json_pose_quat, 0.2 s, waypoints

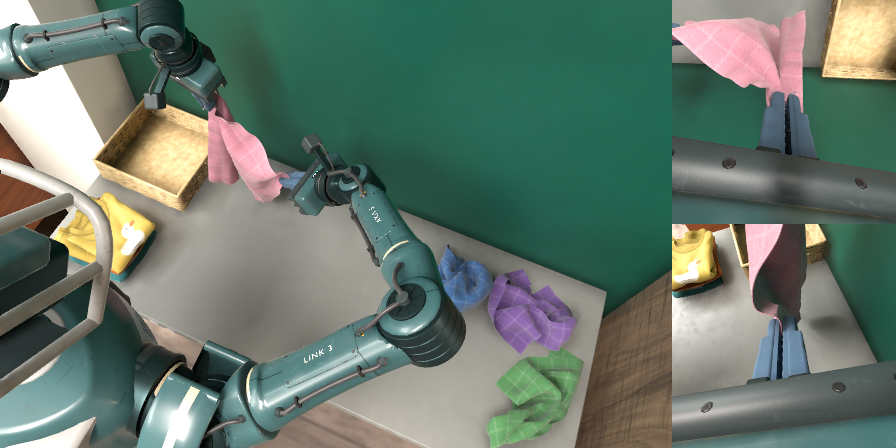R 497 -127 1032, 20 75 -64, 98 -18 9, 2. L 512 34 1160, 21 -5 -98, 23 97 0, 2. Base. Camera -14 -397 1911, 46 15 -88, 39 -92 5
{"right": {"position": [0.497, -0.127, 1.032], "rotation": [0.239, -0.681, -0.596, -0.353], "gripper": 0.002}, "left": {"position": [0.512, 0.034, 1.160], "rotation": [0.109, 0.114, 0.987, -0.011], "gripper": 0.002}, "base": [0.000, 0.000, 0.000]}

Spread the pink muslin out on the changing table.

{"right": {"position": [0.511, -0.143, 1.045], "rotation": [0.194, -0.689, -0.632, -0.297], "gripper": 0.000}, "left": {"position": [0.521, 0.032, 1.152], "rotation": [0.109, 0.092, 0.990, -0.013], "gripper": 0.000}}
